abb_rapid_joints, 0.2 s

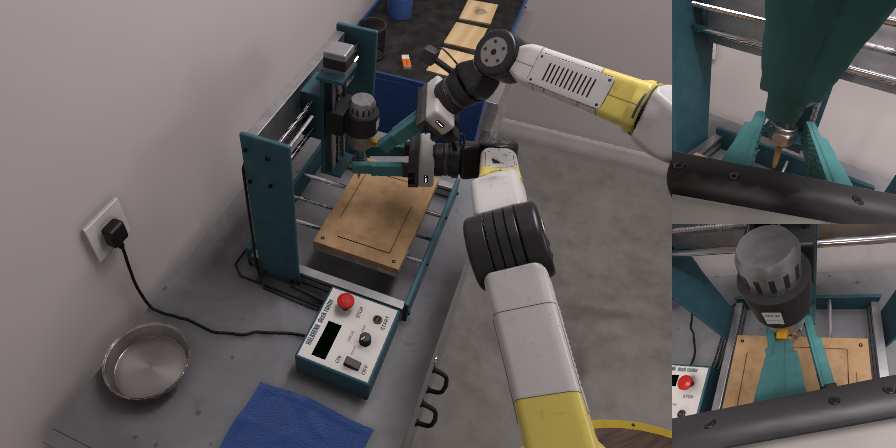R joints -4 43 16 57 13 55 -54, 799 86 257, 32 58 -75, 87 -49 -1, 0. L joints -13 62 20 63 70 -95 -63, 832 124 206, 49 86 -11, 87 -50 0, 42. Camera 87 474 915, 63 -25 -74, -37 -93 1
T_ROB_R: MoveAbsJ [-4.4,43.2,15.5,57.2,13.3,55.0,-53.8], vmax, fine, tool0;
T_ROB_R: g_MoveTo 0.0;
T_ROB_L: MoveAbsJ [-12.8,61.8,20.3,63.4,69.9,-94.9,-62.6], vmax, fine, tool0;
T_ROB_L: g_MoveTo 42.3;

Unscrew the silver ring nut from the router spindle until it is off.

T_ROB_R: MoveAbsJ [-4.4,43.3,15.6,57.1,13.4,54.6,-53.9], vmax, fine, tool0;
T_ROB_L: MoveAbsJ [-15.9,69.5,18.8,46.6,72.2,-100.1,-69.1], vmax, fine, tool0;
T_ROB_L: g_MoveTo 14.3;
